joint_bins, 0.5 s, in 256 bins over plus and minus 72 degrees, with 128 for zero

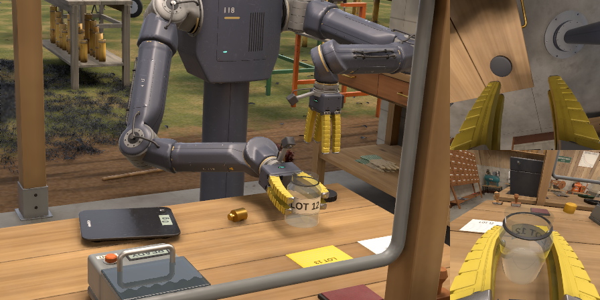R joints 35 25 -47 92 -12 -55 -97, 791 -193 75, 99 -1 -17, -1 -100 0, 74. L joints 80 19 -85 102 -137 114 127, 540 13 118, 0 0 -100, -99 13 0, 84. Camera 2133 -1119 693, -85 45 -29, 45 89 4

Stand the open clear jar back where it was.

127 128 128 127 126 130 129 131 128 128 128 128 128 128 128 194
